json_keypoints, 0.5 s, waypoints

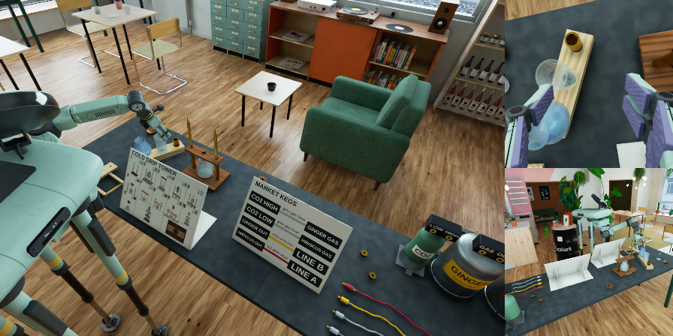R 750 -49 213, 38 -10 -92, -48 -87 -10, 80. Base. Camera -277 -674 1073, 71 10 -69, 19 -98 5
{"arm": {"points": [703.8, -36.9, 322.9, 773.9, -5.8, 217.8, 725.2, -93.0, 207.5]}, "base": [0.0, 0.0, 0.000]}

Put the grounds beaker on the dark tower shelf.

{"arm": {"points": [754.4, 0.8, 268.5, 814.8, 51.2, 164.9, 815.0, -49.2, 164.8]}}
